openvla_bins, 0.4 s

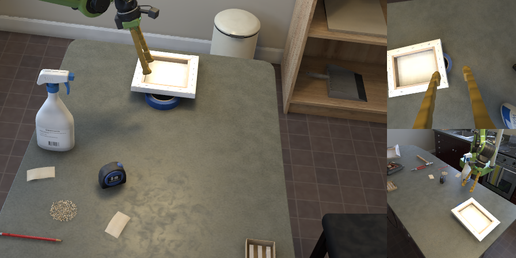R -138 -196 1938, 26 80 54, -5 57 -82, 58. Camera 1336, 10 -73 -67

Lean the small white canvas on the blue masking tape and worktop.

125 128 125 127 129 129 154
